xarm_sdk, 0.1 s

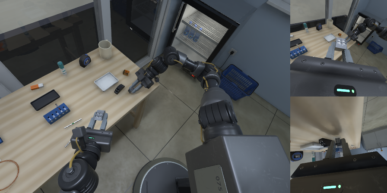R 341 -555 39, 64 37 -68, -50 86 0, 20. L 469 -278 277, -10 -93 -34, -99 11 0, 23. Camera 396 -64 790, -14 -51 -85, -99 3 15
right.set_servo_cartesian([341.1, -554.9, 38.9, -179.8, 47.5, -149.7])
right.set_gripper_position(156)
left.set_servo_cartesian([469.3, -278.3, 276.6, 179.6, -69.9, -95.8])
left.set_gripper_position(175)

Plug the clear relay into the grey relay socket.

right.set_servo_cartesian([349.8, -540.4, 85.4, -178.9, 45.6, -145.6])
right.set_gripper_position(0)
left.set_servo_cartesian([469.3, -277.8, 276.8, 179.6, -70.0, -95.9])
left.set_gripper_position(0)
